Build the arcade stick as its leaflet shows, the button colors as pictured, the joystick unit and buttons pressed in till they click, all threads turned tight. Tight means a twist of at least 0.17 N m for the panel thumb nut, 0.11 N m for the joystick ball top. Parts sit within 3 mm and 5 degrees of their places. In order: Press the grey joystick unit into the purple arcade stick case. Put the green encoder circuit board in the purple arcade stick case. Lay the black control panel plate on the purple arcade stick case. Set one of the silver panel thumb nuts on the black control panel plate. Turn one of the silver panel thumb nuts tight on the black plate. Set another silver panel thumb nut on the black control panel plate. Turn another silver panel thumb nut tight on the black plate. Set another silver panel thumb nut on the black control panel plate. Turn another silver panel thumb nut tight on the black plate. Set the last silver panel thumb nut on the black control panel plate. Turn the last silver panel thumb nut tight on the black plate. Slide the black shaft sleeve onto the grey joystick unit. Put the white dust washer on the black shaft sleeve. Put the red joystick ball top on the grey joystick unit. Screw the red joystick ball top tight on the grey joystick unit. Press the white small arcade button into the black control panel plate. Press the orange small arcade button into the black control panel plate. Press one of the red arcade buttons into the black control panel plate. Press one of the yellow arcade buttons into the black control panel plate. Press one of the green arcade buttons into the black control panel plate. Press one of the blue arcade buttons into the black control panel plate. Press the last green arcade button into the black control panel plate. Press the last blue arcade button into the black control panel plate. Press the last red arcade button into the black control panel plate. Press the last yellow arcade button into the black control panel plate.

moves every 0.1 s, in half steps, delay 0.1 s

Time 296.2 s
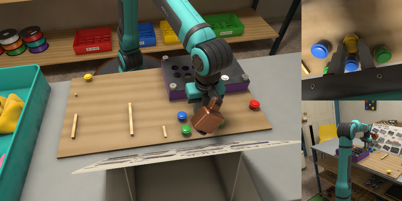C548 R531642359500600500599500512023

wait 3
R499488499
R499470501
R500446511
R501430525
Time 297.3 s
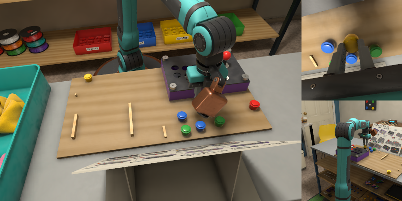C548 R532628365500600499599500512023

R512454628
R512472628
R511496616
R508516594
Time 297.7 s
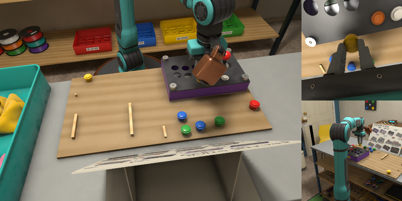C548 R534618388500600499599500512023

R507530563
R503534538
R501526517
hold
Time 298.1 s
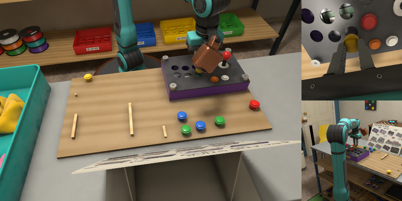C548 R535622398500600500599500512023

hold
hold
hold
R500512497
R500522497
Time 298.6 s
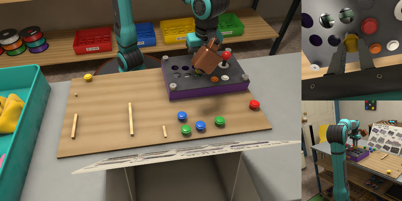C548 R535623399500600500599500512023

R500532497
R499536499
R499538499
R499538499
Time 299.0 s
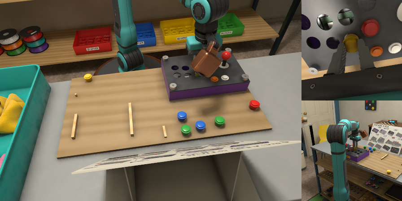C548 R535628399500600500599500512023

R500536497
R500534497
hold
hold
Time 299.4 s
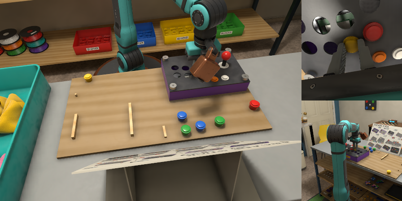C548 R535632399500600499599500512023

R500512497
R500504497
R500500497
R500496497
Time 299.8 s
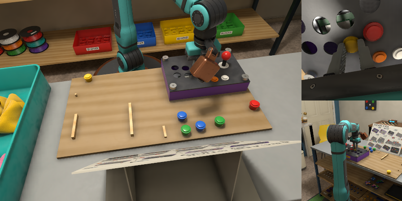C548 R535632399500600500599500512023

R500494497
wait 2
R500494497500500500510
R500494497500500500507
hold
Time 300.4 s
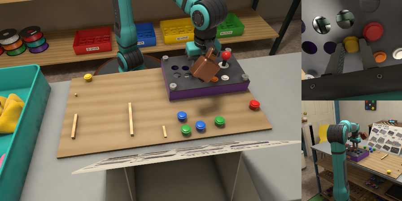C548 R536631399500600500599500512032

hold
hold
R499502499
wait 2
R498490496
R501478490500498500500
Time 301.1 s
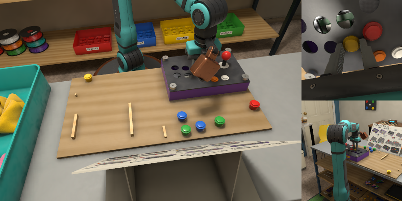C548 R536631399500600500599500512030

R504472472500488500500
R509476451501478499500
R515486427501466499500
R520494407500460500500
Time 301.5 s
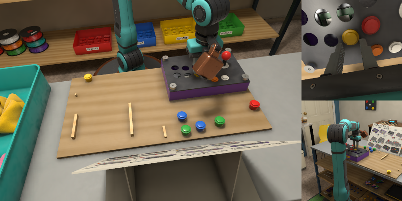C548 R536627396500600500599500517030

R524504389500456500500
R525510379500454500500
R527518373500454500500
R527524373500452500500
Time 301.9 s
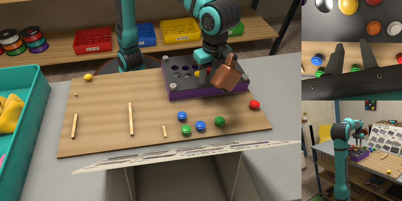C548 R540627378500600500591500542030

R525530379500454500500
R522534387500452500500
R520536404500454500500
R515536422499454499500
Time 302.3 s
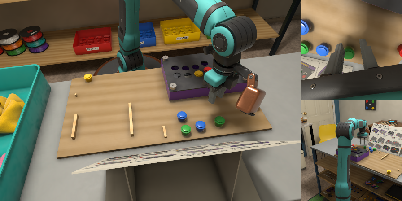C548 R544631359500600500577500564030

R510534444499462499500
R507530463499472499500
R503522479500482500500
hold
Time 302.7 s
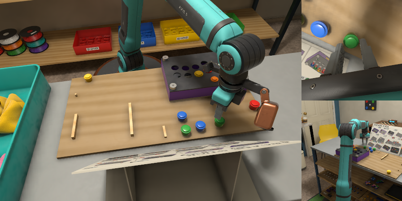C548 R546636351500600500563500578030

hold
hold
hold
R501514499
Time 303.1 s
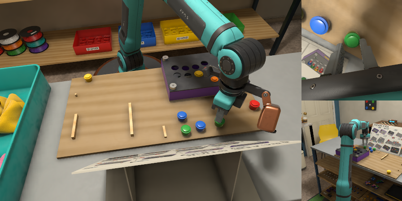C548 R546637350500600500560500580030

R501524499
R501530499
R499528499
R499520499
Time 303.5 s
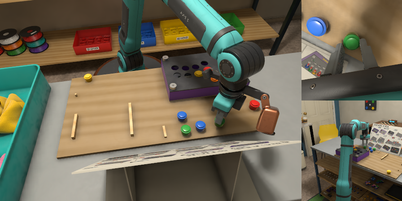C548 R547640350500600500561500580030

hold
hold
hold
hold
R500502497500500500481
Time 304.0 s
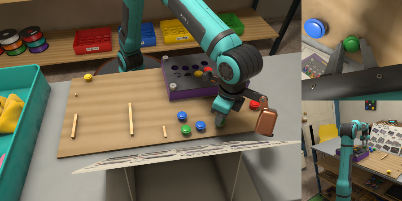C548 R546642350500600500561500580030

hold
hold
hold
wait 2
R499488499500502500500
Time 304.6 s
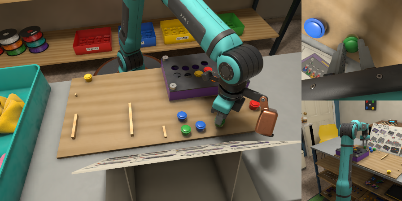C548 R547642350500600500561500580023

R497472500500506500500
R492452512500516500500
R487438526501526499500
R475430551501534499500
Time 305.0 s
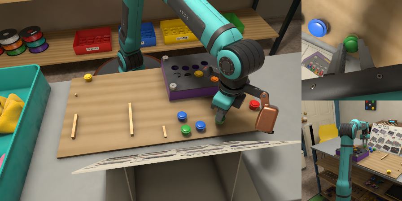C548 R546635352500600500566500575023

R465428574500540500500
R456434595500544500500
R449444608500544500500
R444460617501546501500
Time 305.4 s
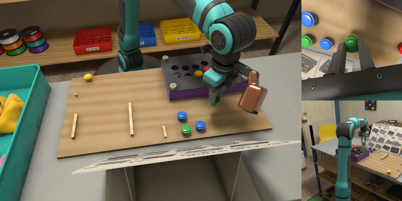C548 R540624365500600499581500558023

R443470621501546501500
R443482621501546501500
R445490616501544501500
R452502603501544501500
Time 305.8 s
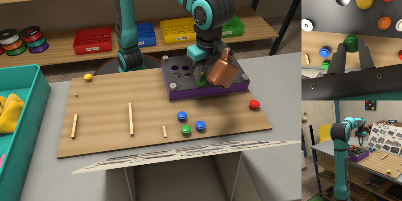C548 R532620382500600499592500539023

R460510585501544501500
R471518561501538499500
R480522539501528499500
R490518520
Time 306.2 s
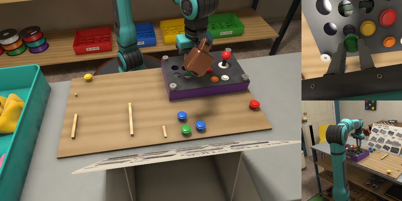C548 R526622396500600500599500515023

R495512509500508500500
hold
hold
hold
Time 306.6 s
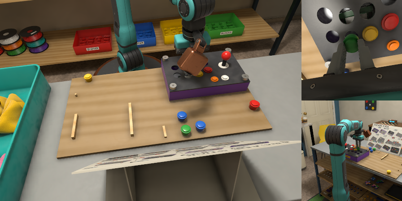C548 R525623398500600500599500512023

hold
R498512496
R498522496
R498532496
R499534499
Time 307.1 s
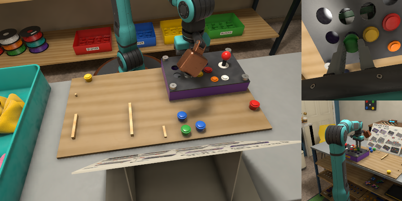C548 R525626397500600500599500512023

R499536499
R499536499
R500536497
R500534497
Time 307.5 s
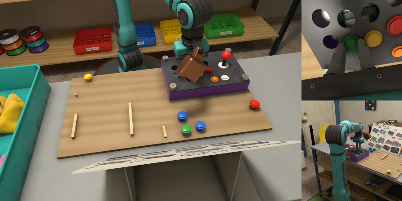C548 R525630398500600500599500512023

R500526497
R499518499
R499512499
R499504499
R499498499
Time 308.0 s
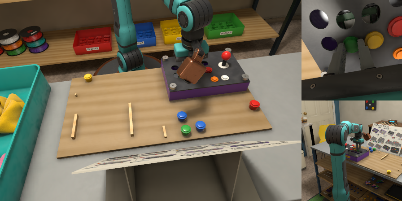C548 R525632397500600499599500512023

R499494499
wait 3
R499494499500500500510
R499494499500500500507
hold
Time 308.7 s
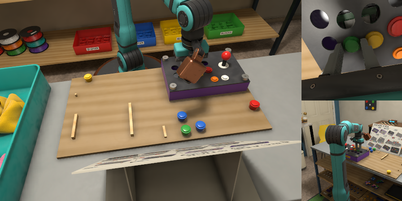C548 R525631398500600499599500512032

hold
hold
hold
R498488493
R497476486
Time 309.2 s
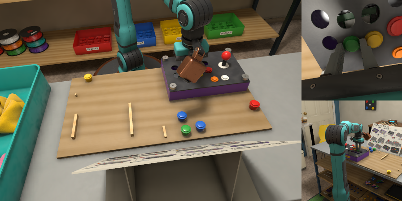C548 R525631398500600499599500512030

R491464465
R486462441
R479468413
R474476389
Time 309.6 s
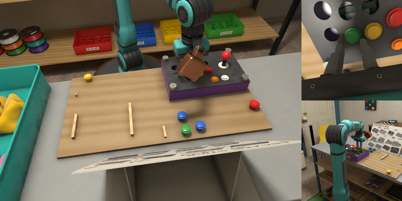C548 R524625392500600499599500512030

R469490374
R466504366
R469524368
R471542378
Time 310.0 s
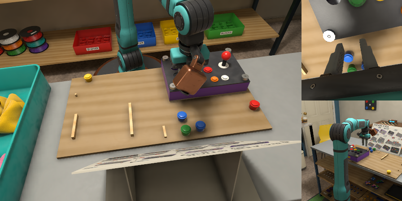C548 R520623376500600500599500512030

R476558402
R481564429
R488560457
R495550476500500500500
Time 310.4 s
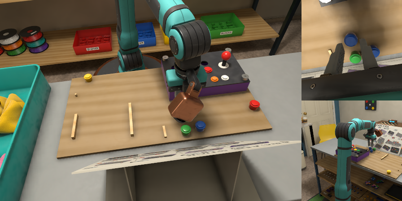C548 R516632358500600500599500512030

R497534489
hold
hold
hold
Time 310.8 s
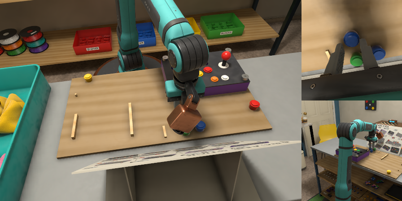C548 R515637357500600500599500512030

hold
R499514499
R499524499
R499530499
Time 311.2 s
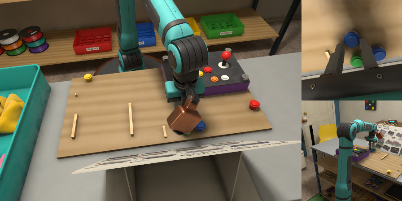C548 R515638357500600500599500512030

R500528497
R500520497
hold
hold
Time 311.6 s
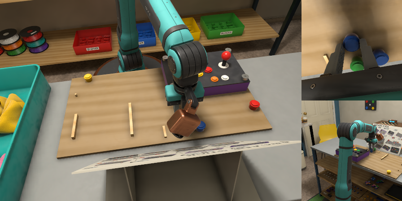C548 R515641357500600500599500512030

R499504499
hold
hold
R499502499500500500481
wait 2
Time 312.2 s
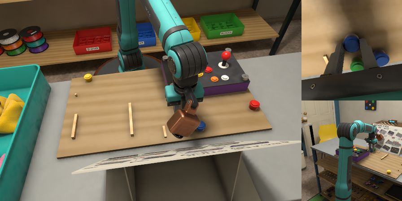C548 R515642357500600500599500512023

R500502497
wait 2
R500490497
R499474499
R499450504
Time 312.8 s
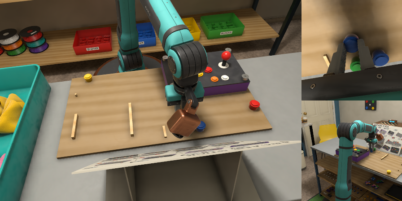C548 R515640357500600500599500512023

R498432511
R498416528
R499406548
R497408574
